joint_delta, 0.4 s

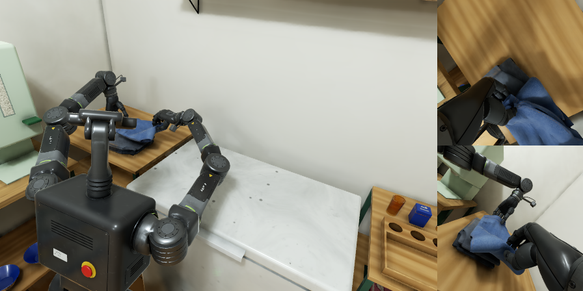R joints 107 2 -73 51 -51 47 128, 639 185 987, 12 57 -81, 6 81 58, 5, tips 17 41 122, 21 61 125, 4 61 125, -12 56 122, -27 58 109. L joints 128 41 -95 42 105 -108 91, 628 367 987, -2 -73 -68, -6 -68 73, 8, tips 16 -37 123, 22 -61 125, 4 -60 125, -12 -57 122, -28 -58 109. Torso joints 130. Base. Camera -296 -479 1577, 80 29 -52, 38 -92 7

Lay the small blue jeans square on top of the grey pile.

R521423450439537451488495t500512496i499490497m501496498r500500500l500500500 L496503494401468489389492t501484494i499510497m501504498r500501499l500500500 T497 B500500500
